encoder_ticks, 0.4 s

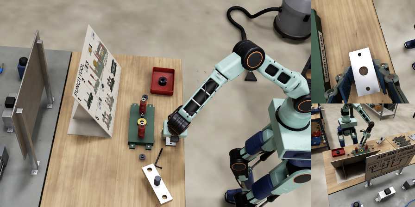R joints 1 48 29 90 -49 67 -39, 548 54 926, -1 -42 -91, -100 2 0, 43. Torso joints 397. Base. Camera 739 1086 2410, -6 -63 -77, -100 0 8
2064,2599,2375,3076,1486,2808,1602,43,397,0,0,2048

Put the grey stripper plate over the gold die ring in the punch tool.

2068,2586,2379,3078,1493,2816,1594,34,397,0,0,2048
